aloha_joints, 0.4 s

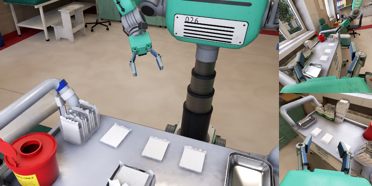R joints 147 25 23 140 -9 36 158, 469 -129 1065, 70 53 -48, 51 -84 -19, 76. L joints 123 97 60 136 -21 -25 106, 391 269 1157, 45 -89 -7, -89 -44 -7, 116. Torso joints 317. Base. Camera 1132 122 1443, -77 -32 -55, -39 92 0
[2.146, 1.688, 1.050, 2.372, -0.363, -0.430, 1.856, 1.00, 2.573, 0.442, 0.410, 2.445, -0.162, 0.623, 2.756, 0.65, 0.317, 0.000, 0.000, 0.000]

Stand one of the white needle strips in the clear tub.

[2.146, 1.689, 1.051, 2.375, -0.364, -0.429, 1.857, 1.00, 2.382, 0.004, 0.656, 2.218, 0.513, 0.836, 2.630, 0.65, 0.318, 0.000, 0.000, 0.000]
